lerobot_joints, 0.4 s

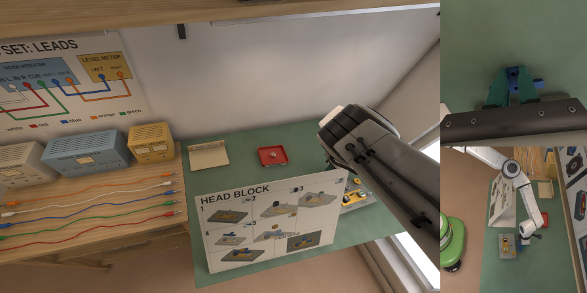R joints 14 72 124 47 -100 -53 113, 752 -361 13, 0 0 -100, 6 -100 0, 19. Torso joints 588. Base. Camera 514 178 680, 58 -14 -80, -24 -97 0
{"j1.pos": 13.5, "j2.pos": 71.6, "j3.pos": 124.3, "j4.pos": 47.4, "j5.pos": -99.7, "j6.pos": -52.6, "j7.pos": 113.4, "grip.pos": 20, "t1.pos": 588.1, "forward.pos": 0.0, "left.pos": 0.0, "turn_left.pos": 0.0}

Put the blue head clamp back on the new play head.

{"j1.pos": 10.4, "j2.pos": 77.7, "j3.pos": 123.4, "j4.pos": 57.9, "j5.pos": -97.5, "j6.pos": -55.3, "j7.pos": 107.1, "grip.pos": 12, "t1.pos": 588.1, "forward.pos": 0.0, "left.pos": 0.0, "turn_left.pos": 0.0}
